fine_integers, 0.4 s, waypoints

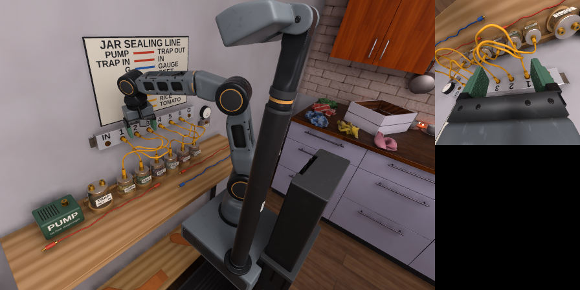R 451 156 343, 6 -13 -99, 23 97 -12, 80. Base. Camera -214 551 757, 51 -68 -53, -76 -65 10
45121,15623,34250,3430,30381,-1929,8004,0,0,0

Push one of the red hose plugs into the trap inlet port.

40145,22560,33915,7313,31101,38,8004,-2,1,-1
